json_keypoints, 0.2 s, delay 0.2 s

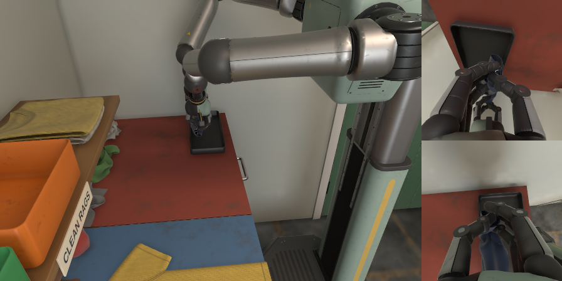R 457 -439 917, -5 -55 -83, -100 2 5, 0, tips 0 -1 141, 23 -4 142, 0 15 148, -23 -3 142. L 456 -244 916, -2 -41 -91, 100 2 -3, 0, tips 0 2 142, 23 4 142, 0 -13 148, -23 -2 144. Base. Camera 477 799 1511, -5 -84 -54, -100 8 -3
{"right": {"points": [463.4, -373.1, 1016.7, 467.4, -439.5, 916.3, 447.4, -439.2, 917.3], "thumb": [0.0, -0.7, 141.0], "index": [23.0, -3.5, 142.2], "middle": [0.0, 14.6, 148.4], "ring": [-23.0, -3.0, 142.3]}, "left": {"points": [459.2, -194.4, 1025.5, 466.3, -243.7, 915.9, 446.3, -244.0, 916.6], "thumb": [0.0, 2.1, 141.9], "index": [23.0, 4.0, 141.6], "middle": [0.0, -13.0, 148.1], "ring": [-23.0, -1.7, 144.4]}, "base": [0.0, 0.0, 0.000]}

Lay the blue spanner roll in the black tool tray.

{"right": {"points": [456.5, -372.9, 1007.3, 460.6, -439.5, 907.0, 440.6, -439.1, 907.9], "thumb": [0.0, 10.0, 134.4], "index": [23.0, -3.7, 142.2], "middle": [0.0, -3.7, 141.2], "ring": [-23.0, -3.1, 142.2]}, "left": {"points": [453.6, -193.6, 1015.9, 460.2, -243.7, 906.6, 440.2, -244.0, 907.4], "thumb": [0.0, -10.5, 134.5], "index": [23.0, 4.2, 141.5], "middle": [0.0, 3.8, 141.7], "ring": [-23.0, 3.2, 142.0]}, "base": [0.2, -0.1, 0.000]}
